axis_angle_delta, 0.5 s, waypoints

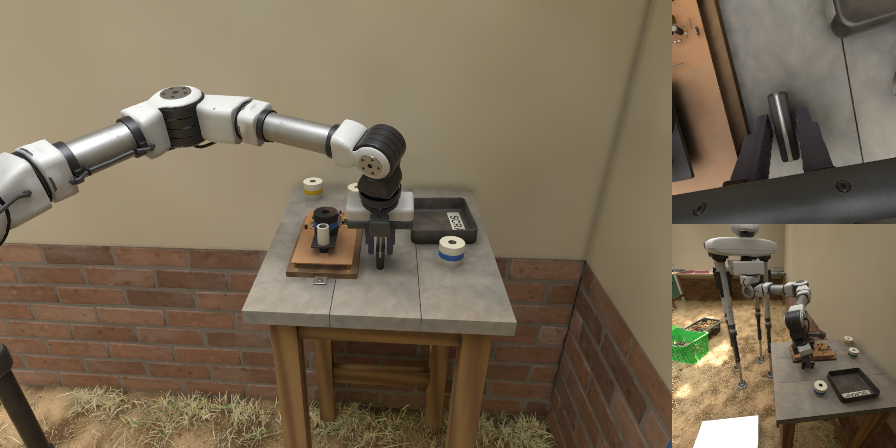R 853 50 35, 13 30 -94, 93 -36 1, 23. Camera 590 -670 496, 21 85 -47, 97 -26 -3

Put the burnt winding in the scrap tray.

position: -0.1 0.1 1.4; rotation: -0.46 0.86 -0.24 0.1; gripper: 3.2
